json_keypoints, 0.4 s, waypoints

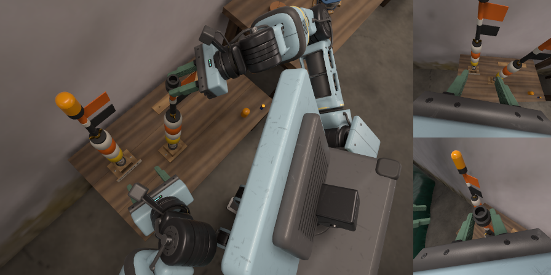R 531 -121 1181, 69 44 -58, 55 -84 1, 35. L 482 101 1127, 63 -31 -71, -44 -90 0, 60. Base. Camera 390 144 1698, 3 -33 -94, -89 -44 13
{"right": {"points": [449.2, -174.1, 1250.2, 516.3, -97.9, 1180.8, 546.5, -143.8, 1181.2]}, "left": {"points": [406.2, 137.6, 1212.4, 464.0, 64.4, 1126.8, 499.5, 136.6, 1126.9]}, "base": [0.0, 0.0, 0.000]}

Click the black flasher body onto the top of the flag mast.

{"right": {"points": [452.5, -172.8, 1238.5, 519.9, -102.2, 1165.1, 544.6, -139.8, 1165.4]}, "left": {"points": [406.4, 137.7, 1212.2, 464.2, 64.6, 1126.6, 499.7, 136.8, 1126.7]}, "base": [-0.1, 0.1, 0.000]}
